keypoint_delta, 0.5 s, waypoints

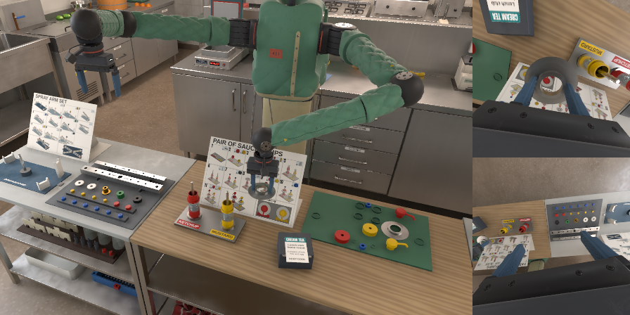R -439 461 1094, 0 100 0, -97 0 24, 110. L 98 836 1061, 0 100 0, -97 0 24, 55. Base. Camera 1044, 0 55 84, 100 0 0

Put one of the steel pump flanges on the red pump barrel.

R500499500500500500500500500 L316444538509501497490501502 B500500500
